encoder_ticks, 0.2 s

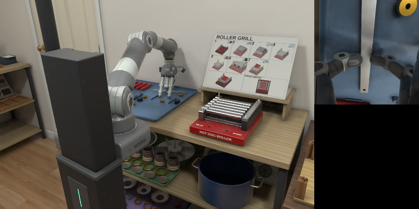R joints -25 61 -15 50 -12 87 150, 746 238 15, -4 -1 -100, -95 -31 5, 13, tips 0 -20 158, 30 111 168, 0 16 161, -30 107 171. Torso joints 697. Base. Camera -592 -725 620, 72 58 -39, 61 -79 -5
1761,2744,1881,2612,1912,3039,3757,13,0,-20,158,30,111,168,0,16,161,-30,107,171,697,0,0,2048

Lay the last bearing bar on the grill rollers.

1762,2746,1881,2609,1911,3042,3755,0,0,-2,148,30,109,170,0,-13,142,-30,109,169,697,0,0,2048
